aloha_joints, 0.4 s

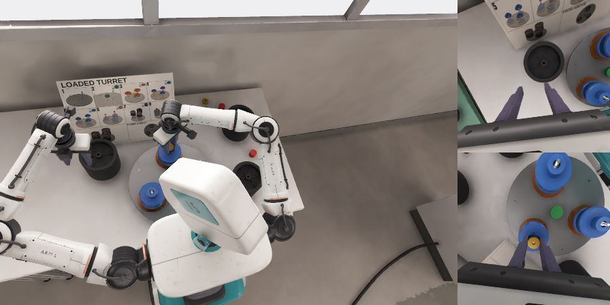R joints 115 4 -105 78 -63 84 32, 459 26 150, 0 0 -100, -59 81 0, 30. L joints 122 61 -103 98 107 -103 25, 438 346 204, 1 0 -100, -20 -98 -1, 57. Torso joints 329. Base. Camera -26 146 1196, 35 -30 -89, -28 -94 20
[2.127, 1.071, -1.791, 1.710, 1.864, -1.802, 0.439, 0.45, 2.009, 0.078, -1.830, 1.355, -1.092, 1.466, 0.563, 0.24, 0.329, 0.000, 0.000, 0.000]

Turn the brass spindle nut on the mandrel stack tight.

[2.127, 1.071, -1.791, 1.709, 1.864, -1.801, 0.439, 0.45, 2.077, 0.056, -1.926, 1.352, -0.998, 1.402, 1.395, 0.15, 0.329, 0.000, 0.000, 0.000]
